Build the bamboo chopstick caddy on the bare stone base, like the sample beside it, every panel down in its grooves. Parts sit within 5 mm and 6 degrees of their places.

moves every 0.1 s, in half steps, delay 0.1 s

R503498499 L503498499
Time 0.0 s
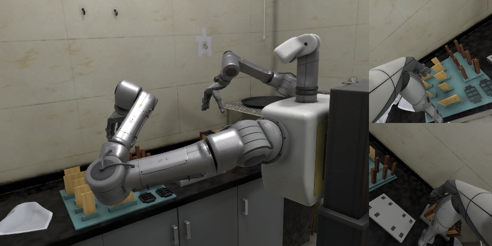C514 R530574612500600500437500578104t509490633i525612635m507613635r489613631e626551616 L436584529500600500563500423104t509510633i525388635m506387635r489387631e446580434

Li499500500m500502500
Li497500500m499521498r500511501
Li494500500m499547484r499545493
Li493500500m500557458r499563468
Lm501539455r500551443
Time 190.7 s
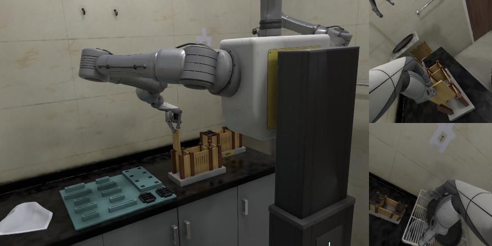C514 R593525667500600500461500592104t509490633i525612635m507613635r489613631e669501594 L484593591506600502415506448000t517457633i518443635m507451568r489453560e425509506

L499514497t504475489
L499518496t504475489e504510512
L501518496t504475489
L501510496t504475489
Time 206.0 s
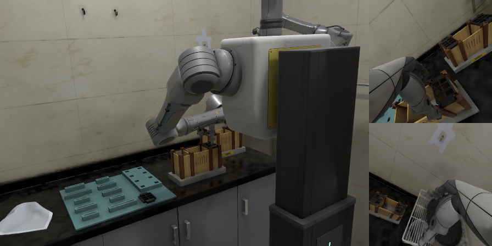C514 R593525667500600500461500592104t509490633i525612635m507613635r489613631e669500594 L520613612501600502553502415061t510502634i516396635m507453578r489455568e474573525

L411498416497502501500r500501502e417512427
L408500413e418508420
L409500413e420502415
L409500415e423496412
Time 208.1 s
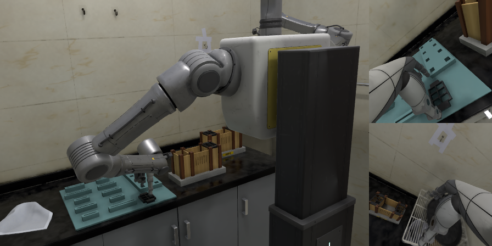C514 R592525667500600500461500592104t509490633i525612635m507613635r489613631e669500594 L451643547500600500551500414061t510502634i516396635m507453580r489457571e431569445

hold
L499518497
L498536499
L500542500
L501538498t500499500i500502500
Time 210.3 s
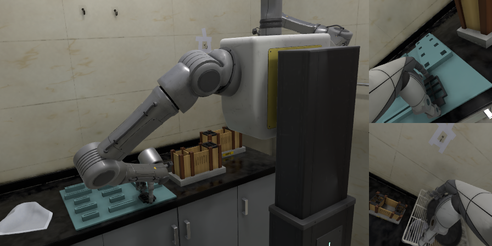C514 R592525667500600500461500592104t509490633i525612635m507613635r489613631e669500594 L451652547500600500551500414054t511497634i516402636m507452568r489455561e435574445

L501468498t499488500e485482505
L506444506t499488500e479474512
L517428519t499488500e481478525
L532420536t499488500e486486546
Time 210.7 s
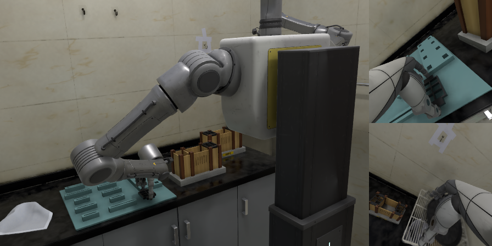C514 R592525667500600500461500592104t509490633i525612635m507613635r489613631e669500594 L451646548500600500551500414054t511497634i517402636m507452568r489454560e432571446

L545414554t499488500e492494567
L554412563t499488500e498498584
L555410566t499488500e504498592
L559416569t499488500e510498599
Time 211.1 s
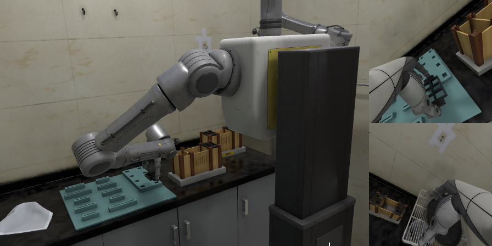C514 R592525667500600500461500592104t509490633i525612635m507613635r489613631e669500594 L460629558500600500551500414054t511497634i517402636m507452568r489454560e430569458

L560428570t499488500e519500604
L567446576t499488500e530504610
L570466584t499488500e543508613
L573480587t499488500e553510609
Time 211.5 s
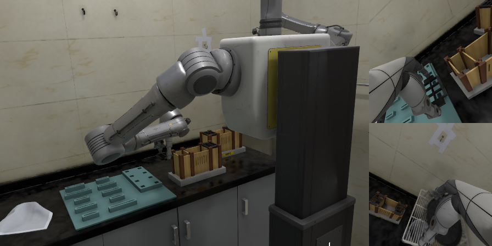C514 R592525667500600500461500592104t509490633i525612635m507613635r489613631e669500594 L473614574500600500551500414054t511497634i517402636m507452568r489454560e434570479

L571488582t499488501e556506600
L559494567502500501500t499488501e549504578
L539502545t499488500
L522510522t499488500
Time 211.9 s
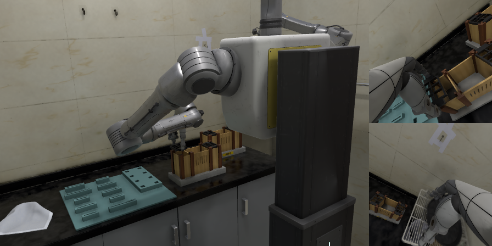C514 R593525667500600500461500592104t509490633i525612635m507613635r489613631e669500594 L487611592500600499551500414054t511497634i517402636m507452568r489454560e445571501

L508518507t499488500
L501516498t499488500
L497508497t499488500
Lt499488500
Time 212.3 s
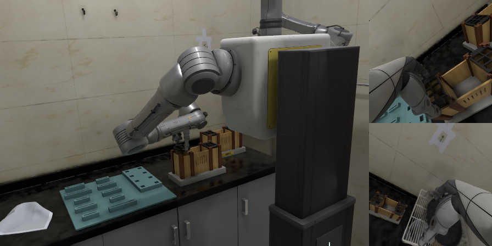C514 R592525667500600500461500592104t509490633i525612635m507613635r489613631e669500594 L490614595499600500551500414054t511497634i517402636m507452568r489454560e448573503

Lt499488500
Lt499488500
L499500496511500498500t499488500
L498500493528500493500t499488500
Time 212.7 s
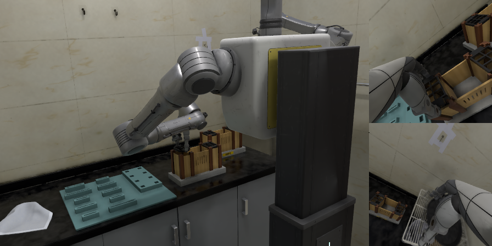C514 R593525667500600500461500592104t509490633i525612635m507613635r489613631e669500594 L490615595499600500551500414054t511497634i517402636m507452568r489454560e448573503

L496502492530500493500t499488501
L498504493t499488501
L498506495t499488500
L495504496503500499500t499487500
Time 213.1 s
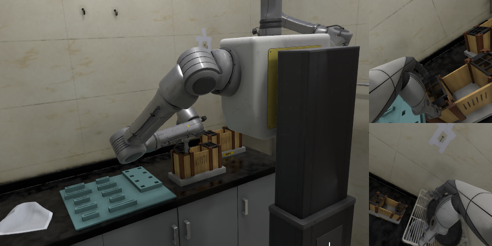C514 R592525667500600500461500592104t509490633i525612635m507613635r489613631e669500594 L490615595503599516551512415054t511498634i517402636m507452568r489454560e447577495

L493504495t499487500
L494504494t499488500
L500502494t499488500
L510502495t499488500e504498508
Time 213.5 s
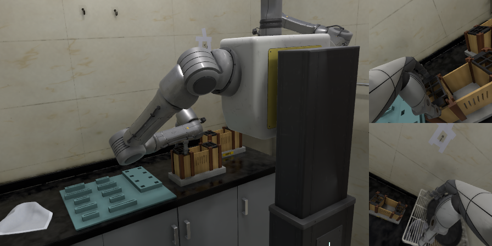C514 R592525667500600500461500592104t509490633i525612635m507613635r489613631e669500594 L489617595503599517551513415054t511497634i517402636m507452568r489454560e447578493

L512504496t499488500
Lt499488500
L499504496t499488500
L494502494t499488500
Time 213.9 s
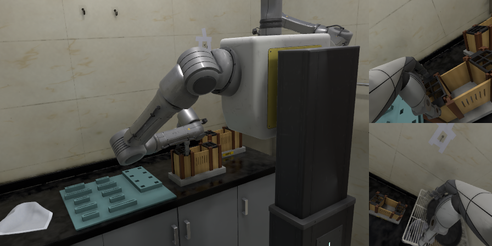C514 R593525667500600500461500592104t509490633i525612635m507613635r489613631e669500594 L491617594503599517551513415054t511497634i517402636m507452568r489454560e447578494

L491502495491498501500t499488501
L495500502475498504500t499488501
L502500507471500505500t499487500
L504498508t499487500
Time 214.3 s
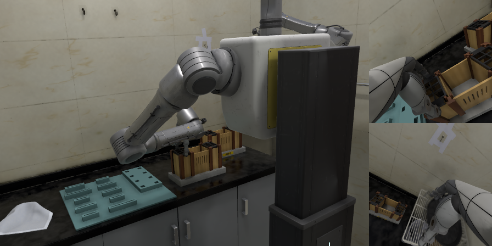C514 R592525667500600500461500592104t509490633i525612635m507613635r489613631e669500594 L490618594502600509552506415054t511498634i517402636m507452568r489454560e448576497

L501498504t499487500
L498498499t499488500
Lt499488500
Lt499488500
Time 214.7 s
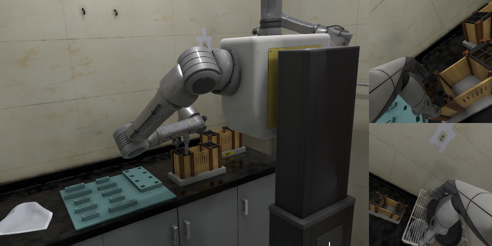C514 R593525667500600500461500592104t509490633i525612635m507613635r489613631e669500594 L490619595501600502552501414054t511497634i517402636m507452568r489454560e449575501

Lt499488500
L501502498t499488500
L499506496499502502500t499487500
L499508496t499487500
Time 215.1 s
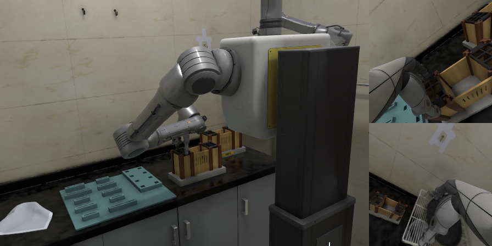C514 R593525667500600500461500592104t509490633i525612635m507613635r489613631e669500594 L490619595501600502552501414054t511497634i517402636m507452568r489454560e449575501

Lt499488500
Lt499488501
Lt499488501
Lt499487500
Lt499487500
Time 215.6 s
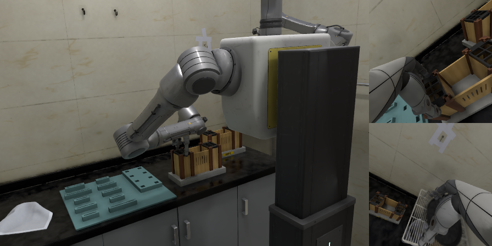C514 R593525667500600500461500592104t509490633i525612635m507613635r489613631e669500594 L490620595500600501551501414054t511497634i517402636m507452568r489454560e449575501

Lt499487500
Lt499494500i500506500
L499502497t500500501i500501500
Lt500501500i500499500
hold
Lt500501500i500499500
L501496496i500499500
L501494496t499503500i500497500
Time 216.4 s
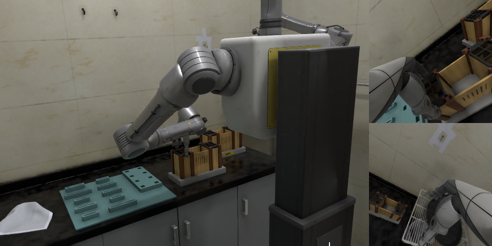C514 R592525667500600500461500592104t509490633i525612635m507613635r489613631e669500594 L490620595500600501551501414057t510500634i516400635m507452568r489454560e449575501

L501492498m500500501r500501501
L499482497t500501500i500498500m500501506r500502505
L499462497i500499500r500502508e491482514
L499434497i500499500m500500507r500502507e486472521
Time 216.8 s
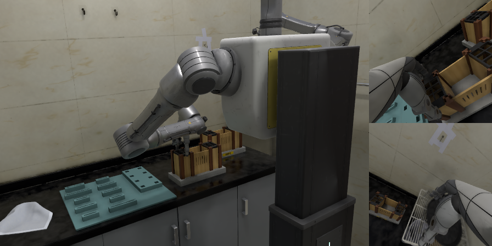C514 R593525667500600500461500592104t509490633i525612635m507613635r489613631e669500594 L490618595500600501551501414061t510502634i516397635m507452570r489455562e449575501

L498406499m500500506r500501505e486462527
L499402497t500503500i500497500m500500505r500500503e488462528
L501418498t499505500i500494500m500500503r500500502e491466526
L501448496499500502500
